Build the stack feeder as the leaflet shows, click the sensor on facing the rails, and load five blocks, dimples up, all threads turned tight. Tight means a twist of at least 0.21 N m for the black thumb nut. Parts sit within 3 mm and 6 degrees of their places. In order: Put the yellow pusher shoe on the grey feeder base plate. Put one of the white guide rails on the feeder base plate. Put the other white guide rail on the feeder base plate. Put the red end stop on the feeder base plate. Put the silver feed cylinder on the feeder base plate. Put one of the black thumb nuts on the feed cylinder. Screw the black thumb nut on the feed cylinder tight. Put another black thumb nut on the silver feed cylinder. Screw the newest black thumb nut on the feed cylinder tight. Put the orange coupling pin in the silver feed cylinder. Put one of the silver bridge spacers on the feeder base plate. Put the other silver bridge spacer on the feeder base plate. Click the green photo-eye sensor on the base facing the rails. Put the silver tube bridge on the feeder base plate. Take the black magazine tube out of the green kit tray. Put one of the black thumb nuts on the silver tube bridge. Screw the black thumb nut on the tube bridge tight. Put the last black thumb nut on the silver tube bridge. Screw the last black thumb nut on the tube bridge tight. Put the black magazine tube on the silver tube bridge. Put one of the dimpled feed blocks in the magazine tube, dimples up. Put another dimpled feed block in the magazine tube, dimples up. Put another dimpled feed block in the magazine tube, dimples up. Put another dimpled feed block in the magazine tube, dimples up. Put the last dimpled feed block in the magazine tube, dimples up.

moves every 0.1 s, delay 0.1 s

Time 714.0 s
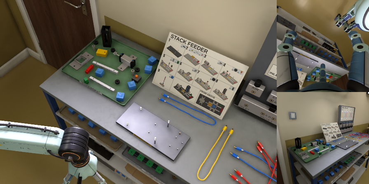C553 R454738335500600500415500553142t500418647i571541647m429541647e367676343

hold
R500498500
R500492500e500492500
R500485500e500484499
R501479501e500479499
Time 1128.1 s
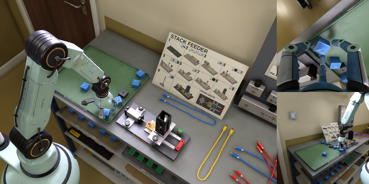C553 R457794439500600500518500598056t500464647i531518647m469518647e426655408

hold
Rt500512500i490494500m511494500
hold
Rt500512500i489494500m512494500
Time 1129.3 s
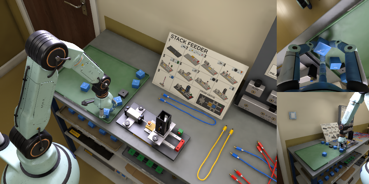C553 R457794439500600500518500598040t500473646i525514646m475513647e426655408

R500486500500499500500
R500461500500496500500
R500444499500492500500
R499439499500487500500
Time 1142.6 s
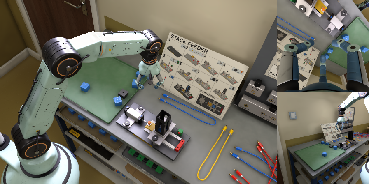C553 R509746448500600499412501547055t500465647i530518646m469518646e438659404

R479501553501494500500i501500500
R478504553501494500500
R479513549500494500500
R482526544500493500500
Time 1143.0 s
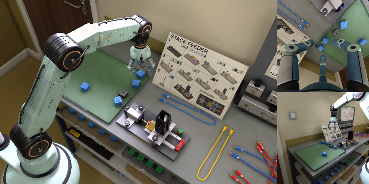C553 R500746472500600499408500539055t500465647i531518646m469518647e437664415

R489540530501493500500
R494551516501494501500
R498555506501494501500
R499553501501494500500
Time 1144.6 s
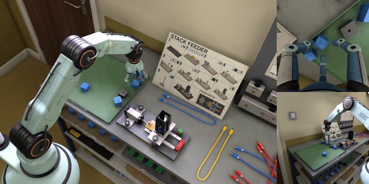C553 R494789486500600500403500523055t500465647i531518646m469518647e444681431

R500514500
R500508500
R500504500
hold
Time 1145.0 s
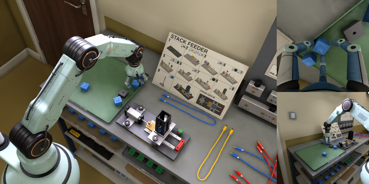C553 R494794486500600500403500523055t500465647i531518646m469518647e445683432

R500500500
hold
Rt500506500i495497500m505497500
Rt500512500i490494500m510494500
Rt500512500i490494500m510494500
Rt500512500i490494500m510494500
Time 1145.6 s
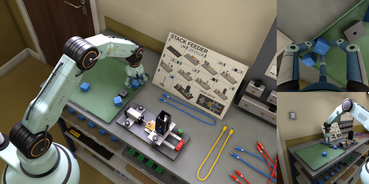C553 R494794486500600500403500523042t500472647i526515647m474515647e445683432

Rt500502498i497499498m503498498
Rt500504497i492496496m508495496
Rt500505496i490495495m510494494
Rm510495496
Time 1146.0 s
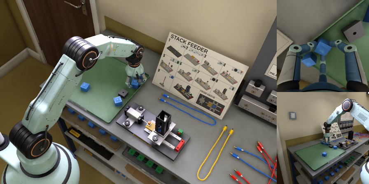C553 R494794486500600500403500523040t500474647i525514647m475514647e445683432

Ri491496497
hold
Rm509496497
R500496500
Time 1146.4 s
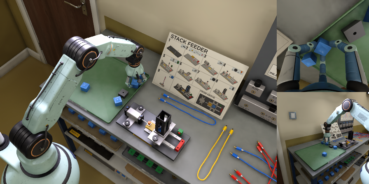C553 R494794486500600500403500523039t500474646i525514646m475514646e445683432

R500475500
R500452500500502500500
R500440499500504500500
R500441499499505501500
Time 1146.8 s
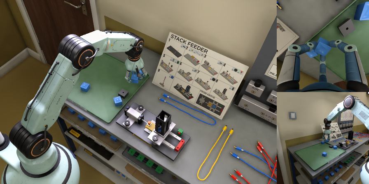C553 R494780486500600500403500525039t500474646i525514646m475514646e443678429

R500442500499505501500
R501442499500505500500i491497497m510497497
R504445491500506500500
R508450480500506501500
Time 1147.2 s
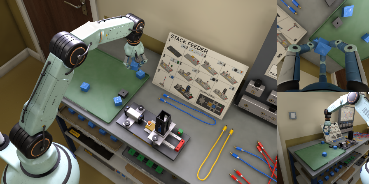C553 R495751484500600500406500534039t500474646i525514646m476514646e437668421

R514463466500506501500
R519477455499506500500
R522490448499505500500
R522497447500505500500
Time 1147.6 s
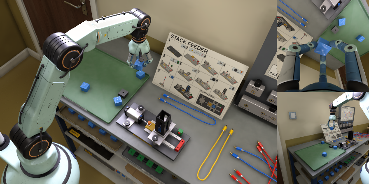C553 R502739466500600500409500542039t500474646i525514646m476514646e436661411

R522500445499506500500
R522500445499506500500
R523500446499506500500
R522500446499505500500
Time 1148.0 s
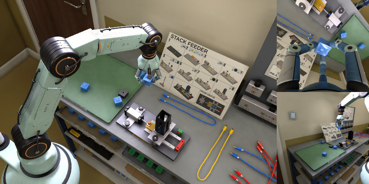C553 R512739442499600500414499551039t500474646i525514646m476515646e438658401

R522500447499505500500t500505499i490497496m510496496
R522500446499506500500
R522501447499506499500
R520503451500505499500
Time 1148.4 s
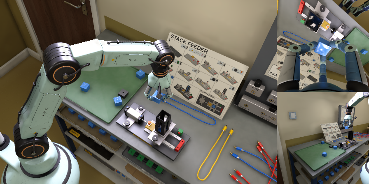C553 R520739421499600500418499557039t500474646i525514646m476514646e440657395

R513512467500503500500
R507520483499502500500
R503515495
hold
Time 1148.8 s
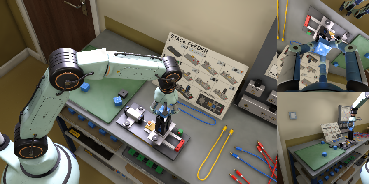C553 R525745408499600500420499560039t500474646i525514646m476515646e444658390

hold
hold
hold
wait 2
R500501500
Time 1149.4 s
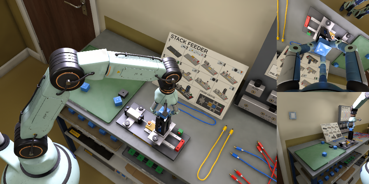C553 R525746408500600500420500560039t500474646i525514646m476515646e444658390

R500504500500501500500
R500505500
R500505500
R500505500
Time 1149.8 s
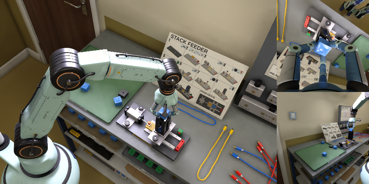C553 R525747408500600500421500561039t500474646i525514646m476515646e444659390

R500506500
R500506500
R500506500
R500506500t500504499i489497497
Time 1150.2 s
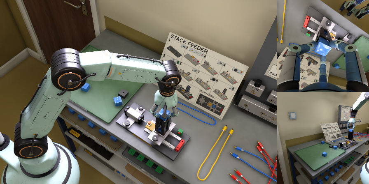C553 R526750408500600500421500561039t500474646i525514646m476515646e445659391

R500505500
R500504500
hold
hold
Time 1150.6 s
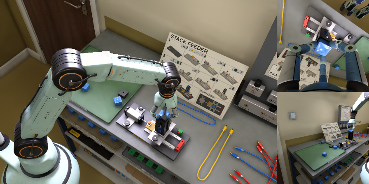C553 R525752408500600500421500561039t500474646i525514646m475514646e446659391

Rt500503499i491498497m509498497
Rt500501500i496499499m504499499
Rt500499500i501500500m499500500
Rt500497500i502501500m498501500
Rt500495500i504502500m496502500
Rt500493500i506504500m494503500
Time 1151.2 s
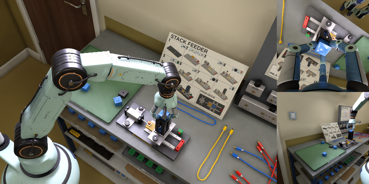C553 R525752408500600500421500561044t500472647i527515646m474515646e446659391

Rt500494500i504503500m496502500
Ri501501500m498501500
hold
hold
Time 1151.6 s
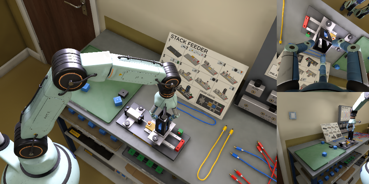C553 R525752408500600500421500561054t500465647i530518646m469518646e446659391

Rt500493500i506503500m494503500
hold
hold
hold
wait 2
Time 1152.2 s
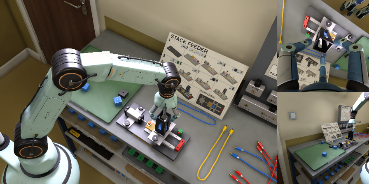C553 R525752408500600500421500561067t500458647i536521646m464520646e446659391

R500510499
R501518498501501499500
R501514498
R501504499500500500500
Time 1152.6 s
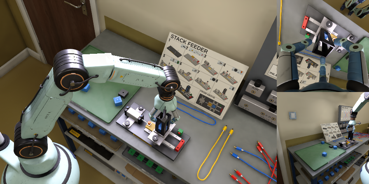C553 R526757408500600500421500562067t500458647i536521646m464520646e447660391

hold
hold
Rt500506500i495497500m505498500
Rt500512500i490494500m510495500
Rt500512500i490494500m510494500
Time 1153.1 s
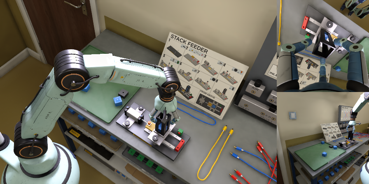C553 R526757408500600500421500562062t500461647i534520646m466520646e447660391

Rt500512500i490494500m510494500
Rt500512500i501501500m499501500
Rt500503499i494498498m506498498
Rt500506496i485493494m515493494
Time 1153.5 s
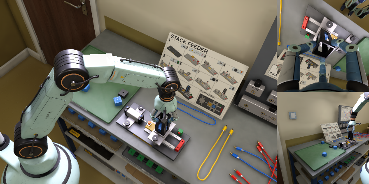C553 R526757408500600500421500562048t500473648i530516648m469517648e447660391

Rt500509495i477488491m523488491
Rt500511495
Ri478491492
Ri478492492m522492492
hold
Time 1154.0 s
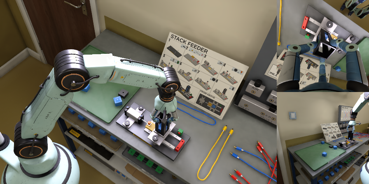C553 R526757408500600500421500562044t500475645i529514646m471515646e447660391

hold
Ri478493492
hold
R500499500
Rt500510496i477493492m523493492
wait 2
R500499500503500503500
R501499500506500507500
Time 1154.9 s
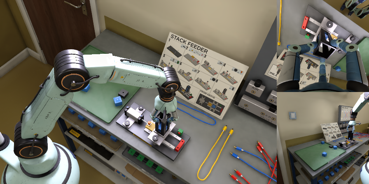C553 R526757408499600501421499562044t500475645i529515646m471515646e447660391

R501500499
R500500500501500502500t500508497i476493491m524493491
R499500501497499502500
R499500501493499502500
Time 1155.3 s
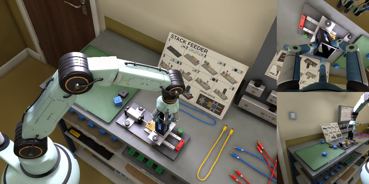C553 R526757407493600504421492561044t500476645i529515647m471516647e450662390

R499500501492500500500
R499500500492500497500
R499500499494500494500i476493490m523494491
R499500499497500493500i476494491m523494492
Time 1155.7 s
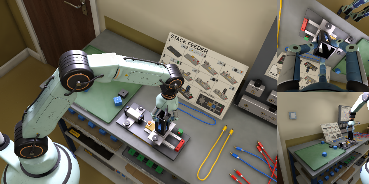C553 R526757408496600493421501561044t500476645i529516647m471516646e450663393

R499499499500500493500t500507497
R499500499503499493500
R500500500505499494500
R500500500507500496500
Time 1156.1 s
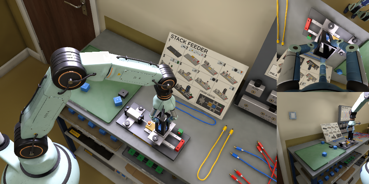C553 R526757407507600496421508561044t500476645i529516646m471516646e445659392

R501500500508500500500t500506498
R501500499508500503500m525493491
R502500500506500505500i476495492m526493490
R501500501503500506500m525493490
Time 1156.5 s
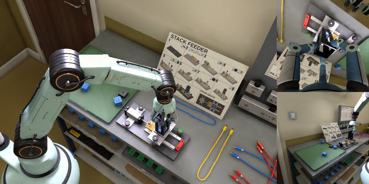C553 R526757407505600506421500562044t500476645i529516646m471517647e444658389

R501500501498500504500t500505498m524494490
R500501502493500501500i476495491
R499501502494500499500
R499500501m524494491
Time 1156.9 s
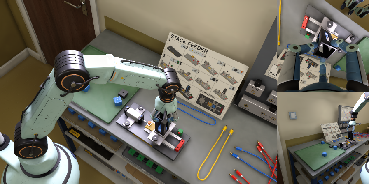C553 R526757408500600500421500561044t500476645i529516646m471516646e447660391

hold
Rt500504499
Ri475495491
Rm524495491
hold
Ri475496491
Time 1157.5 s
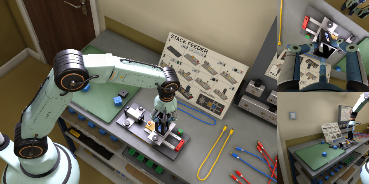C553 R526757408501600500421501561044t500476645i529516646m471516646e447660391

R500501500
R499502500t500504499
Rm525495491
hold
hold
R500500500
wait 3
Rt500502500i486495496m514495496
Rt500501500i497499500m503499500
Rt500498500i501501500m499501500
Rt500497500i503503500m497503500
